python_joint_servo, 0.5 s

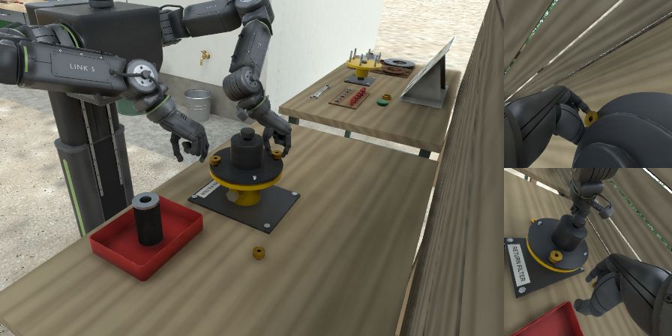R joints 117 57 -123 131 64 -47 54, 451 -144 180, 0 0 -100, 86 51 0, 21, tips 12 15 104, 12 63 105, 5 36 62, -8 34 55, -18 32 50. L joints 108 15 -123 96 68 -73 116, 563 65 134, 0 1 -100, -88 -48 -1, 11, tips 13 -23 104, 14 -56 106, 6 -37 54, -8 -34 48, -18 -34 44. Torso joints 758. Base. Camera 906 -682 572, -42 75 -51, 86 51 4
right.servo_j([2.048, 0.998, -2.151, 2.286, 1.119, -0.818, 0.940])
right.gripper.move(0.021)
right.move_thumb(0.012, 0.015, 0.104)
right.move_index(0.012, 0.063, 0.105)
right.move_middle(0.005, 0.036, 0.062)
right.move_ring(-0.008, 0.034, 0.055)
right.move_little(-0.018, 0.032, 0.050)
left.servo_j([1.884, 0.260, -2.153, 1.683, 1.181, -1.280, 2.026])
left.gripper.move(0.011)
left.move_thumb(0.013, -0.023, 0.104)
left.move_index(0.014, -0.056, 0.106)
left.move_middle(0.006, -0.037, 0.054)
left.move_ring(-0.008, -0.034, 0.048)
left.move_little(-0.018, -0.034, 0.044)
torso.move(0.758)
base.move(0.000, 0.000, 0.000)

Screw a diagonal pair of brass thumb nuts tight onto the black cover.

right.servo_j([2.050, 1.000, -2.150, 2.287, 1.121, -0.820, 0.938])
right.gripper.move(0.022)
right.move_middle(0.005, 0.037, 0.062)
right.move_ring(-0.009, 0.034, 0.055)
right.move_little(-0.017, 0.032, 0.050)
left.servo_j([1.917, 0.418, -2.191, 1.794, 1.041, -0.914, 1.580])
left.gripper.move(0.000)
left.move_thumb(0.015, -0.044, 0.097)
left.move_index(0.016, -0.032, 0.096)
left.move_middle(0.006, -0.038, 0.053)
left.move_ring(-0.009, -0.035, 0.047)
left.move_little(-0.018, -0.035, 0.043)
